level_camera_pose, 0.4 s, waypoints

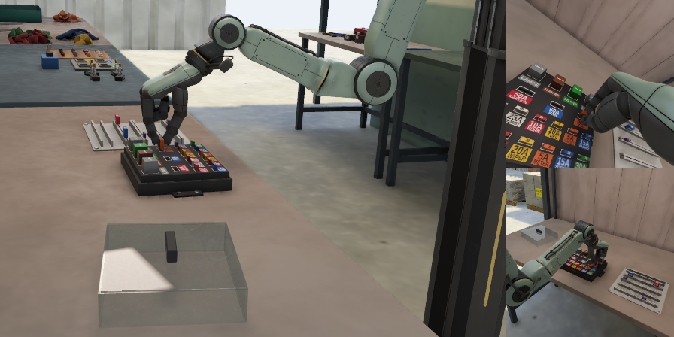R -176 352 1338, -5 100 -1, -98 -6 -20, 0, tips 19 44 148, 22 66 150, 8 54 76, -14 51 67. Base. Camera 1269, 2 29 96, 100 -6 0
R456588585495600499402494480000t500500500i500500500m500500500r500500500 B500500500

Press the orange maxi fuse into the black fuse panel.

R456592585495600499402495480000t504528488i505472487r500501500
